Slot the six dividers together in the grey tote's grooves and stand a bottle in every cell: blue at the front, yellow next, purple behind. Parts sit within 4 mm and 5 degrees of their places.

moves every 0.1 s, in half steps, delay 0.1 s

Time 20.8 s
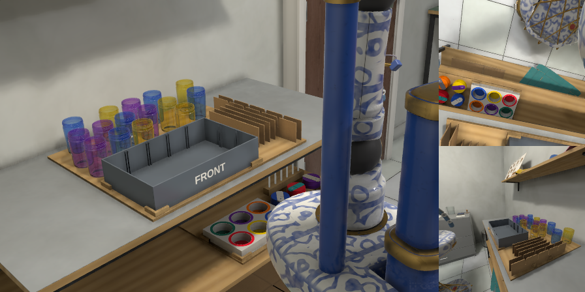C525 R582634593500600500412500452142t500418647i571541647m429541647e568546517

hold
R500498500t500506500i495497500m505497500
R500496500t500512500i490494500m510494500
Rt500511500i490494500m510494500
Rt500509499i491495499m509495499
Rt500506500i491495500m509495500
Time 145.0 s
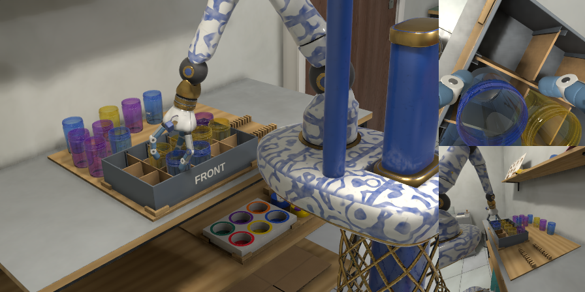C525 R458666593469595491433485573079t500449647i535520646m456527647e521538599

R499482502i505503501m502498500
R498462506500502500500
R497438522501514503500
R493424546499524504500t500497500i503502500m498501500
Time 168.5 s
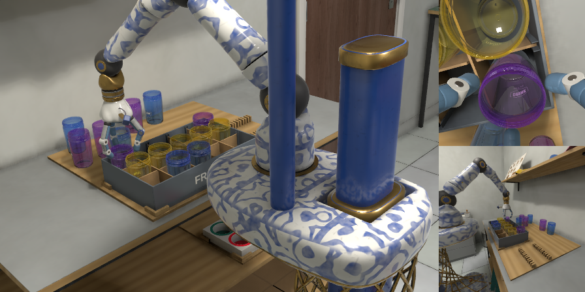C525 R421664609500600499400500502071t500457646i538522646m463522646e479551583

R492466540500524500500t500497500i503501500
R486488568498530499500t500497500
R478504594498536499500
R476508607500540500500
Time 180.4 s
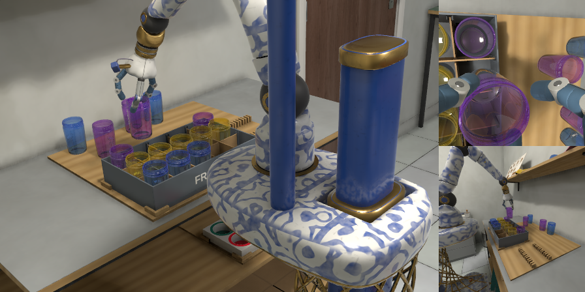C525 R430635624464593510479481596061t500457647i525514644m463524646e505532574

hold
R501514498498500499500
R504532498497502498500
R503558499
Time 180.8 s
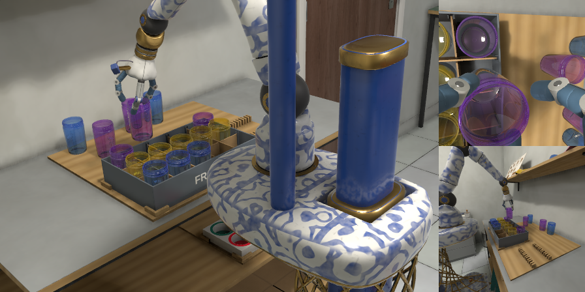C525 R430638623465593509479482596061t500457647i525514644m463523646e504533574

R501578498498500499500
R500588500
R500590500m509486498
R501574498
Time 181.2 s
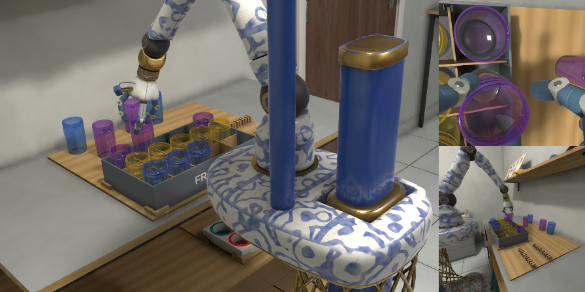C525 R430654623466594508479484596061t500457647i525514644m463523646e498537581

R503554499t500508498m508492498
R503536499t500503499m503497499
R500524500t500499500m501501500
Rt500498500i501501500m499500500
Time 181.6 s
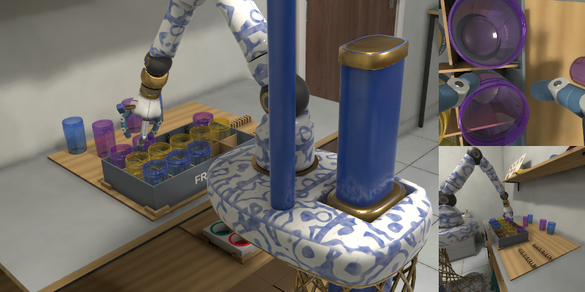C525 R431666623466594508479484596063t500456646i525514644m461524647e494543588

Rt500498500i502501500m499500500
Rt500498500i503502500m498501500
Rt500495500i508504501m495502500
Rt500494500i514508502m494502500
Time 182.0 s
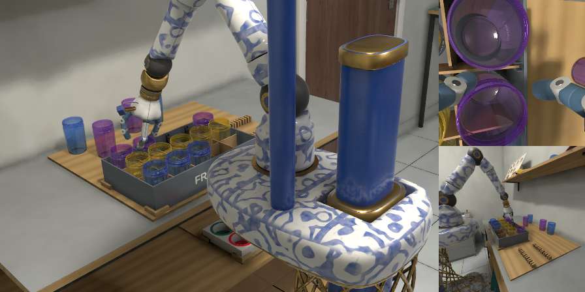C525 R430666623466594508479484596067t500454646i527516644m460525647e494543589

Ri513508502m496501500
R500496500t500501500m499499500
R500482500t500502500i505503501m502498500
R501464503501502503500
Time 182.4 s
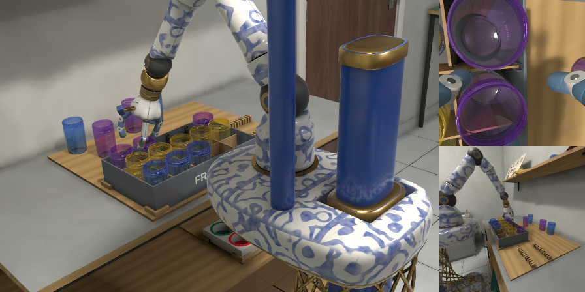C525 R430666623466594508479484596083t500449647i540523646m456526647e494543589

R499450509501506503500t500501500
R497446519502512504500t500497500i503502500m498501500
R489466553503516507500t500495500i505503500m496502500
R481488589503520507500
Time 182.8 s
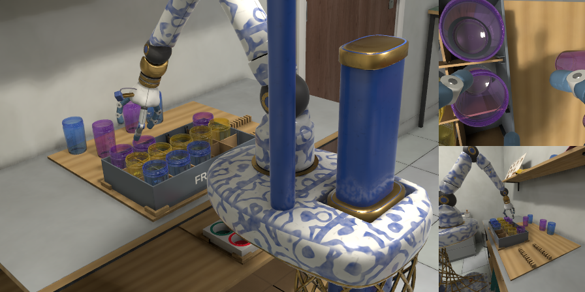C525 R430655627464592512485482597084t500449647i543525647m457525647e497539584

R475500616504524508500
R471502625506526509500
R473502629508526510500
R472504631508526510500
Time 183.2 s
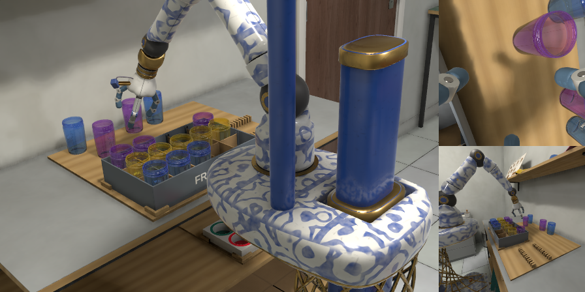C525 R424655652462590521504479598092t500446647i547527647m454527647e492546591

R471504630508528510500
R471504630508528510500
R471504630509526508500
R473506629510526509500
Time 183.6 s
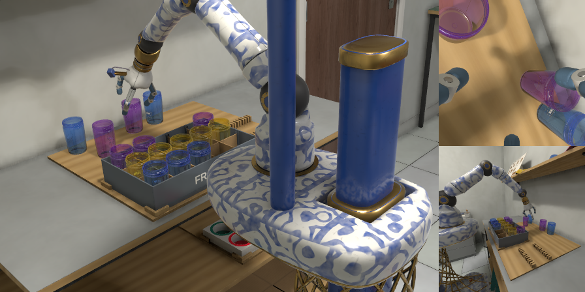C525 R418656680462587532524476594092t500446647i547527647m454527647e485559601

R472506624512526508500
R475504613510524507500
R477502584508518506500
R486502553507512504500
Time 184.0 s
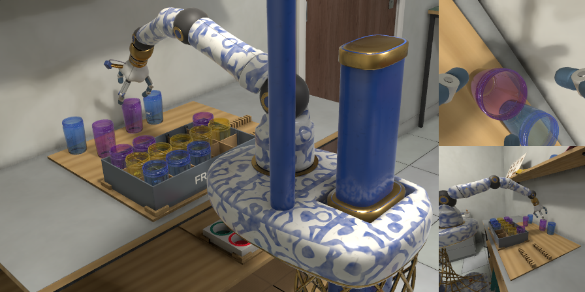C525 R413657705465583543541472587092t500446647i547527647m454527647e478581611

R495500525
R499500509
R499500502
hold
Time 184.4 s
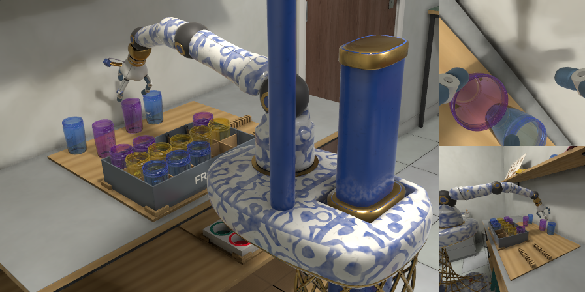C525 R412657710465582546545471585092t500446647i547527647m454527647e477591614

R498502499
R498508499
R496518499
R496528499
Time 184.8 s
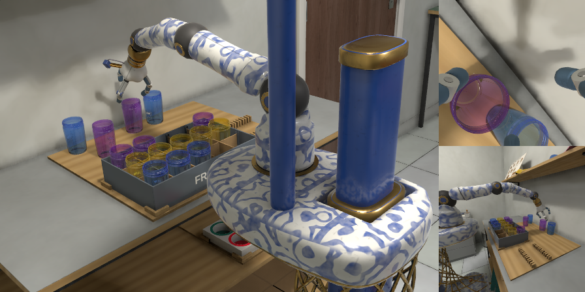C525 R411659710465581547545471584092t500446647i547527647m454527647e477591614

R498534499t500503500i498499500m502499500
R500530500t500509500i493496500m507496500
R500522500t500512500i490494500m510494500
R500514500t500512500i490494500m510494500
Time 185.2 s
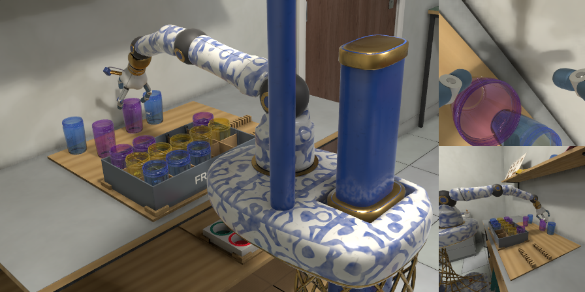C525 R411665710465581547545471584083t500451647i543525647m457525647e477595615

Rt500501500i499499500m501499500
Rt500502499i497499499m504496499
Rt500505499i494497498m508492498
R501498498t500508499i491495498m510491498
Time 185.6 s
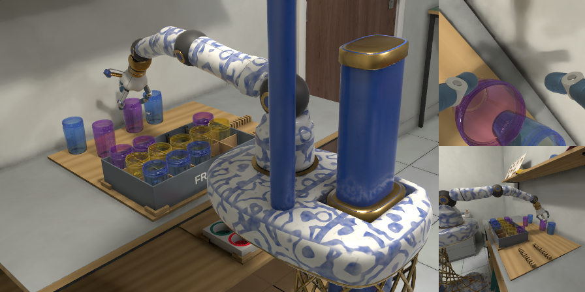C525 R411666710465581547545471584073t500455646i537522646m461524646e477596615

R503486492500498500500
R508472484502496501500t500512498i493496499m512490498
R523458458502488501500m511489498
R537452426500480500500
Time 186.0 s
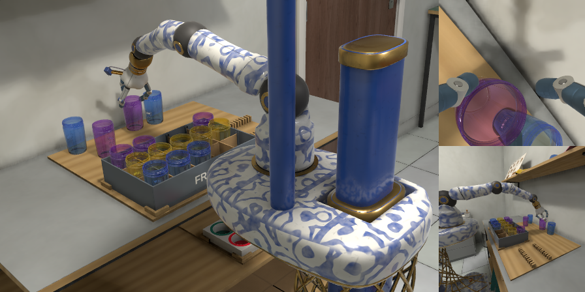C525 R412663707464581546543470585064t500456646i528517645m464524646e477590613

R548446404498476499500m509487498
R549442395498472499500
R550442394498472499500
R551440392497472498500m509486497
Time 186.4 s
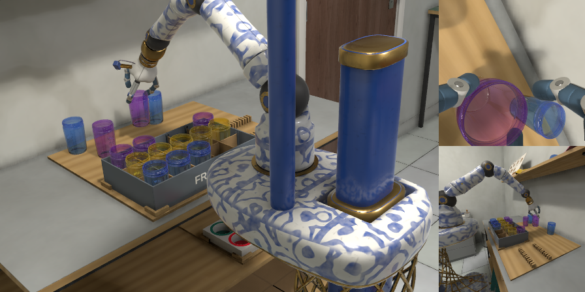C525 R421651687455580539526470592062t500457646i526515644m464525647e488561606

R551440392496470499500
R551442395497470501500
R554450394498470499500e576436445
R552460390497472498500m508486497
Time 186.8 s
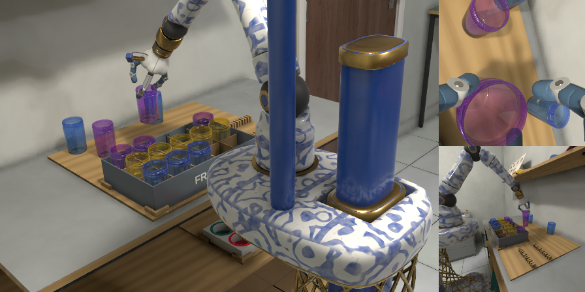C525 R432639663448580529507470595062t500457646i526515644m464524647e507542597

R551474392496472499500
R549486403497474501500
R536494428498480499500
R521498454498488499500
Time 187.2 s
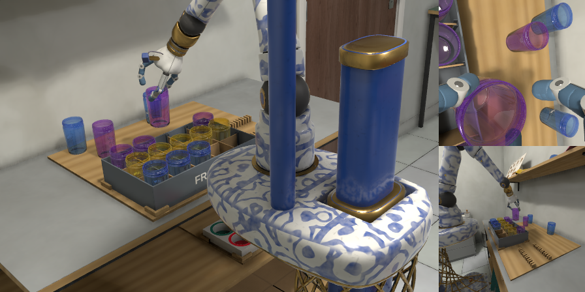C525 R443634641444581519489470595063t500457646i526515644m463524647e520532584

R510500478
R504500493497498501500
hold
R499500502
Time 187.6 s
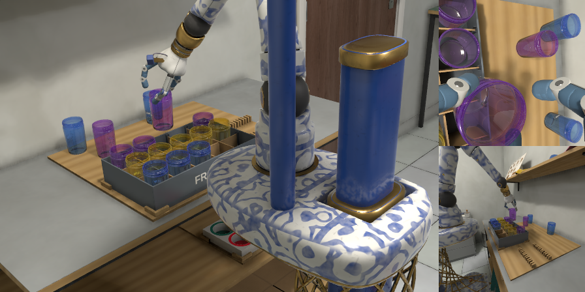C525 R445634637443581516485471594063t500457646i526515644m463524647e523531581

hold
hold
R500514500499500497500
R498532499m508485497
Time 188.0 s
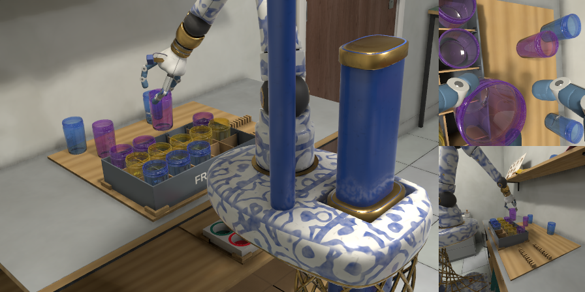C525 R445634637444581516485471595063t500457646i526515644m463524647e523531581

R498558499499500497500
R500580500
R500590500
R502590501
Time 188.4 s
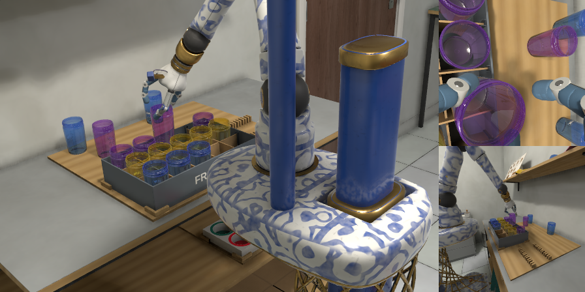C525 R444648637445582515484472595063t500456646i526515644m461523647e522535591

R502574501
R500554500t500508499m509491498
R499538497t500503500m503497500
R501524498t500499500i501500500m499500500
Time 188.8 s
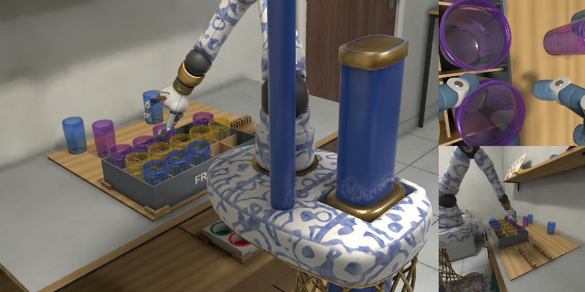C525 R444663637445582515484472595063t500456646i526515644m461523647e527547608

R502510501t500499500i501501500m498500500
Rt500498500i502501500m498500500
Rt500498500i503502500m497501500
Rt500494500i507504501m494502500
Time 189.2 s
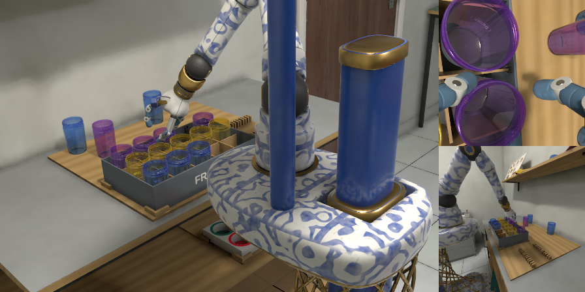C525 R444665637445582515484472595067t500454647i528516644m460524647e529550612

Rt500494500i513507502
Rt500495500i512507502m498501500
R500496500t500499500m501499500
R497480501t500503500m502499500
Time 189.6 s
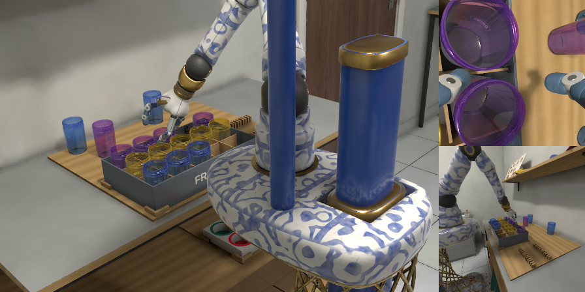C525 R444665637445582515484472595083t500448647i539523646m455526647e529550612

R492466502500498500500i502501500m502499500
R472456513499494494500
R449450521497486491500t500497500i504502500m498501500
R438460524498470482500t500495500i505503500m496502500
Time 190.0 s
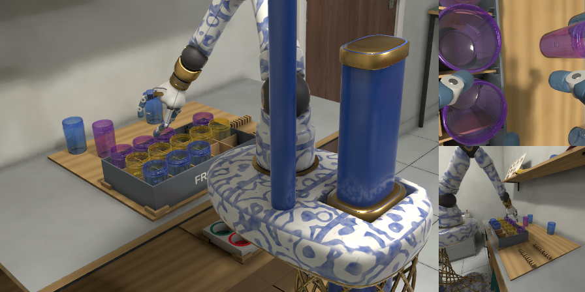C525 R441658639446583513480473594082t500451647i542524647m457525647e521544604

R442482526497458472500i505503500
R429500537498458470500
R408508544499464473500m499501500
R391510547501480484500
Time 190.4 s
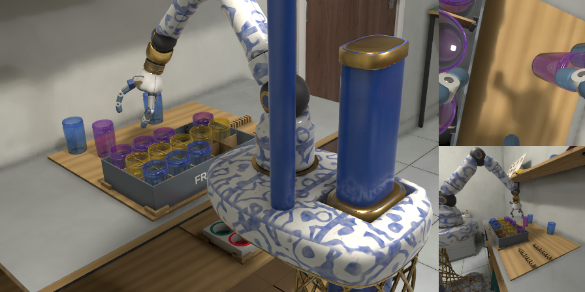C525 R426655645461592497450482585092t500446647i547527647m453527647e498547597

R382512551502494494500
R383512552
R391510547
R418508536
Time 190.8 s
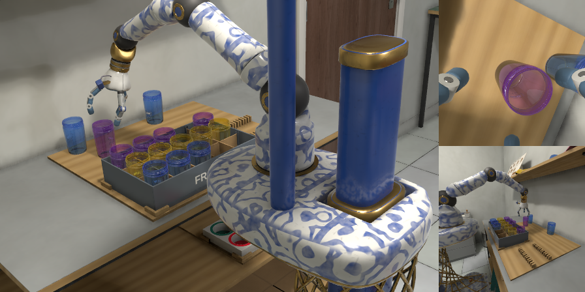C525 R402658655468595495444485581092t500446647i547527647m453527647e479568604

R447504522
R475500512
R491500506502500504500
hold
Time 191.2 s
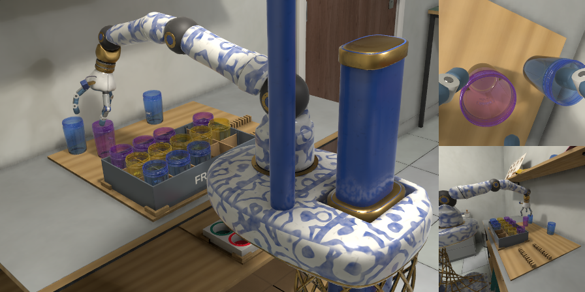C525 R392658659467594496444484582092t500446647i547527647m453527647e472586607

hold
R500508500
R499518497
R499528497
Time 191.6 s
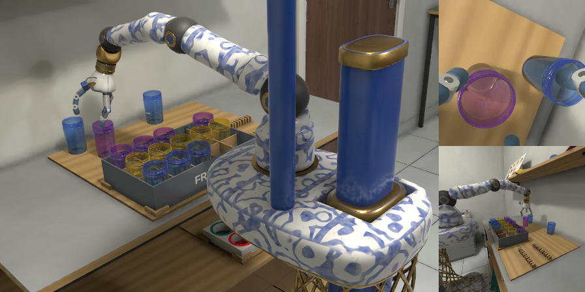C525 R392660659466594496444483581092t500446647i547527647m453527647e472585607

R500532500t500503500i498499500m502499500
R500530500t500508500i493496500m507496500
R500522500t500512500i490494500m510494500
R500512500t500512500i490494500m510494500
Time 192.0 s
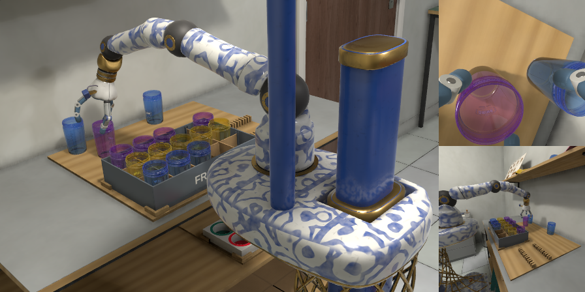C525 R392666659466594496444483581084t500451647i543525647m457525647e471588607

Rt500501500i498499500m502499500
Rt500502499i497498499m505496499
Rt500506499i493496499m509493498
R503498499t500508498i491495498m510492497
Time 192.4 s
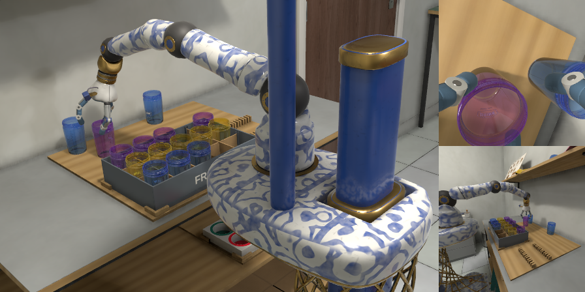C525 R392667659466594496444483581073t500455646i537521646m461524647e471589607

R507486497500496500500t500511498i490494498m512491497
R514470497500492500500t500512498m511490498
R541452494500478500500m510489498
R568438488500464500500m509487498
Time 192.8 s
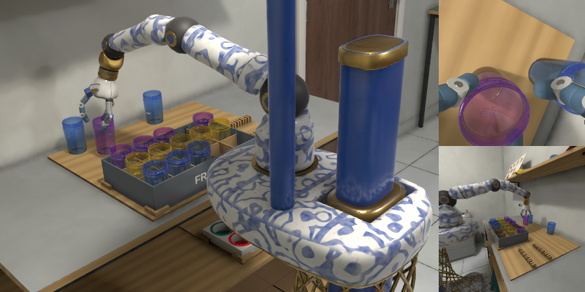C525 R394663659466594495441483579062t500457646i527515644m464525646e472585607

R587426482500452500500
R595420480498446499500
R598418479498444499500
R600420480498444499500
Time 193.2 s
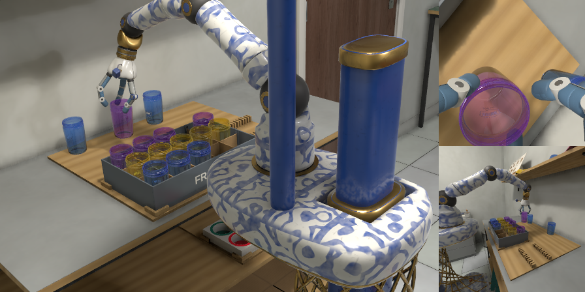C525 R413647655470594484417482553062t500457646i526515644m463525646e484568608

R598426479498448499500
R595440480497450498500m509486497
R602468477497448498500
R612494477498448499500
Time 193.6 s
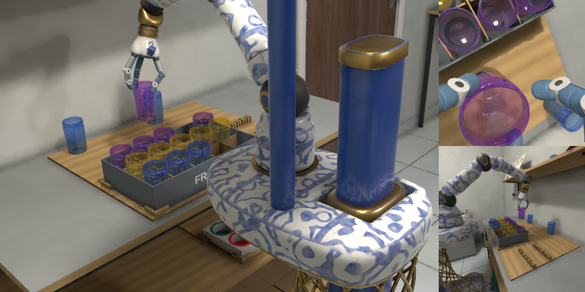C525 R434634650478594473403482519062t500457646i526515644m463524646e497555606

R612504477499450497500
R602506477499454497500
R573506484498466499500
R547504491498480499500
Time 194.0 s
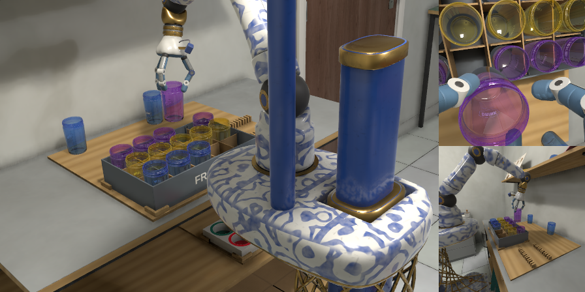C525 R457634646488594468403482485062t500457646i526515644m463524646e507547604

R522502496499490497500
R507500497
hold
hold
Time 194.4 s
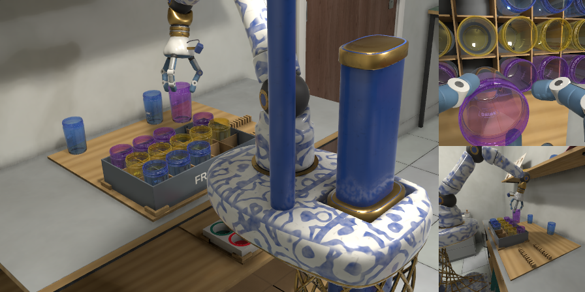C525 R461635645491594467404483479062t500457646i526515644m463524646e510546603

R502514501501500498500m509486497
R503532502
R502558501501500498500
R501578503
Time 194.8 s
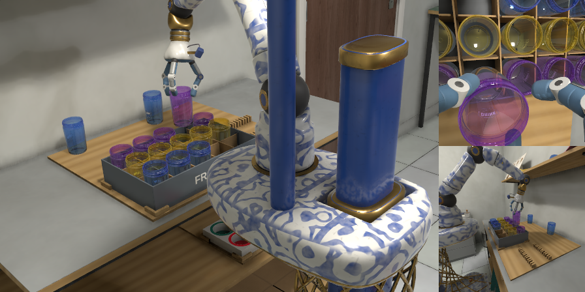C525 R461640645492594467404484479062t500457646i526515644m462523646e509547604

R500592500
R500590500
R500576500503500499500
R502558501t500508499m508491499
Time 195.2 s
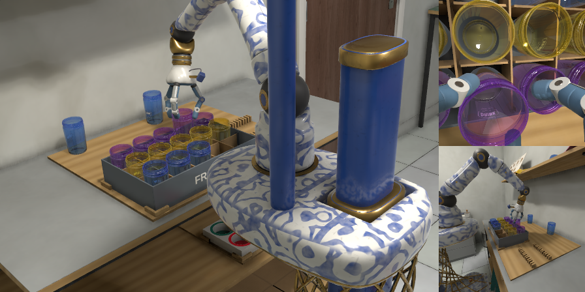C525 R461659645492594467404484478062t500457646i526515644m462523646e507554610

R502538501t500503500m502496500
R500524500t500499500m499500500
Rt500499500i501501500m499500500
Rt500498500i502501500m499501500
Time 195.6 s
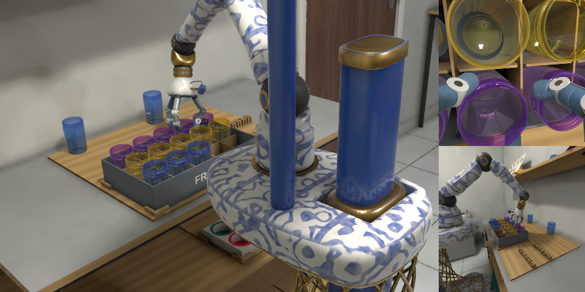C525 R461666645492594468404485478064t500455646i526515644m461524647e505558613

R500500500t500498500i503502500m498501500
Rt500495500i508504501m495503500
Rt500494500i513507502m495502500
Rt500496500i512507502m497500500
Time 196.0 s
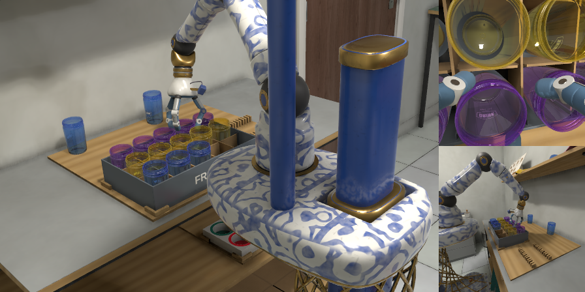C525 R461666645492594468404485478073t500452646i531518645m458526647e505558613

R500496500t500501500m500498500
R500482500i504503500
R498468499i502502500
R493456500499504502500
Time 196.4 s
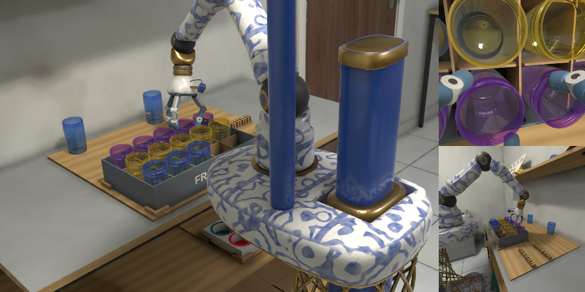C525 R461664645492594468404485478082t500451647i541524646m457525647e505557612

R482454505497508501500t500497500i503502500m498501500
R459472514494522501500t500495500i505503500m496503500
R433490520492536504500
R411500525489546505500
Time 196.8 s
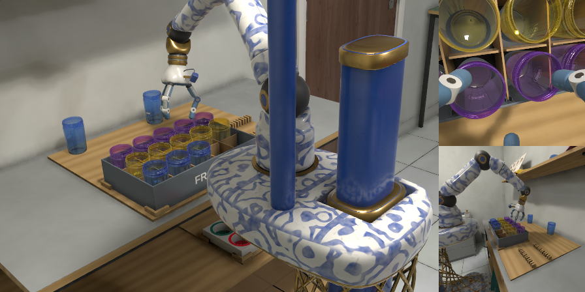C525 R455657647487594467402483490088t500448647i544526646m455526647e505555611

R399500528490552508500
R392502531491556510500
R391502530491556510500
R391502530491558513500
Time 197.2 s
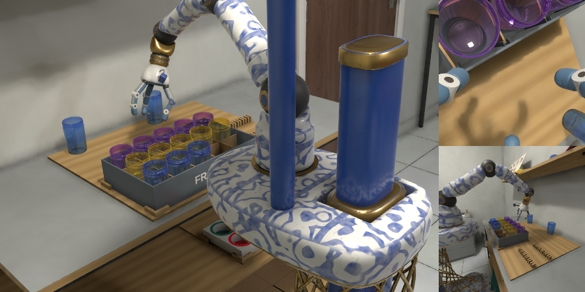C525 R433657653470590468407480529092t500446647i546527646m453527647e498564615

R392500528493558514500
R393500529496558514500
R391500530497558515500
R391500530499558516500
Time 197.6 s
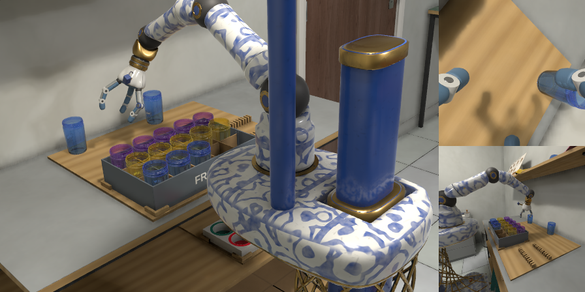C525 R409657659452585479429476566092t500446647i546527646m453527647e490572615

R392500528500558514500
R390500527502558516500
R390502527504556515500
R400502527504554515500
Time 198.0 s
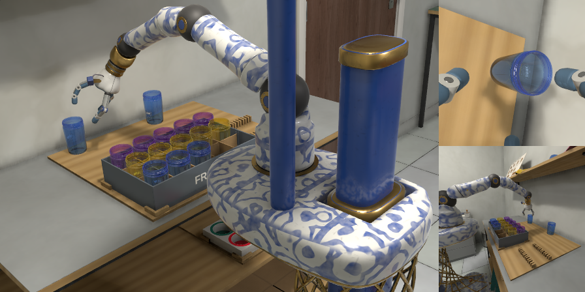C525 R385657666440580502464471589092t500446647i546527646m453527647e480579612

R412500523504548512500
R434498516505534511500
R456498509506522506500
R479498505
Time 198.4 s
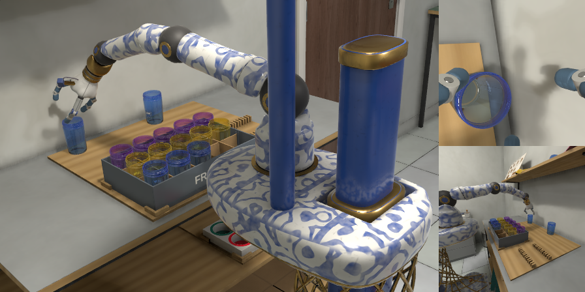C525 R369657670438575521493468594092t500446647i546527646m453527647e468591605

hold
hold
hold
R501510498
